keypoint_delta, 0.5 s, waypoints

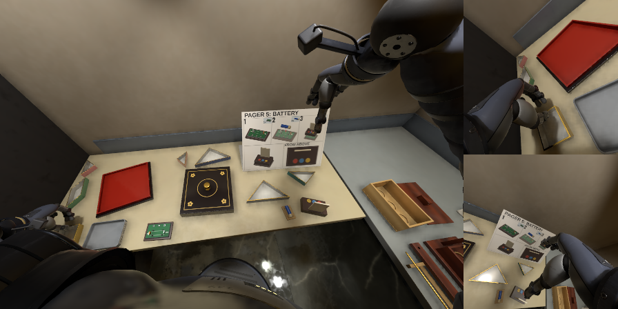R 210 231 332, 0 100 0, 19 0 98, 96, tips 15 -12 123, 21 106 124, 4 106 125, -13 107 122, -28 104 102. L -629 616 182, 1 100 -5, 25 -5 -97, 15, tips 15 -32 124, 24 -62 125, 6 -62 125, -10 -40 66, -21 -39 60. Base. Camera 678, 0 76 65, 100 0 0

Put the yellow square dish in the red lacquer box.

R500500500500500500499500500t500500500 L487510498501501502501501493t500500500i500499500m500500500r500500500l501500500
